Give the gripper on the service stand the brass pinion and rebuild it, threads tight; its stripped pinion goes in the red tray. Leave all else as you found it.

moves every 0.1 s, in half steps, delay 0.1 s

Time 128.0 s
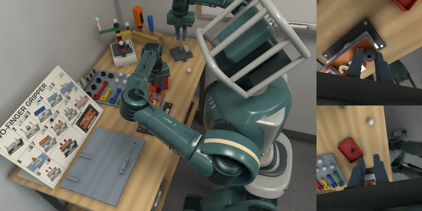C548 R516669505500600500594500465018e583643523 L486701458500600500594500535024e474640384

L500504500498584500500e498510500
L500504500498602500500
L500504500498606500500
L500504500498608498500e498512500
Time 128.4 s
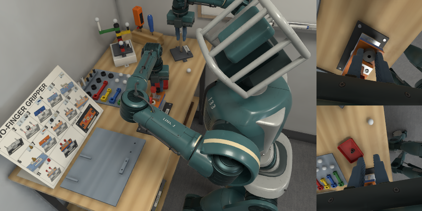C548 R516669504500600500594500465018e583643523 L486701458499600500598501483024e474642384

L500504500500608498500
L500504500500608500500
L500504500500600500500e498508500
L500504500498562500500
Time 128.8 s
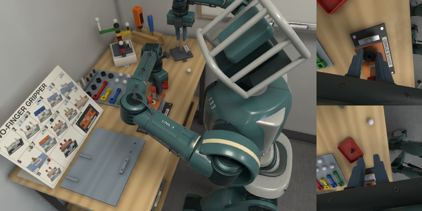C548 R516669504500600500594500465018e583643523 L486701458500600500555500417024e473645384

L500504500500522500500
L500504500500506500500
hold
hold
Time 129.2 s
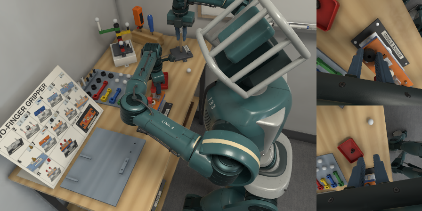C548 R516669504500600500594500465018e583643523 L486701458500600500530500405024e473645384

L500500500
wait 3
L500502500500454500510
L500504500500408500503
L500504500500392500500e504486501
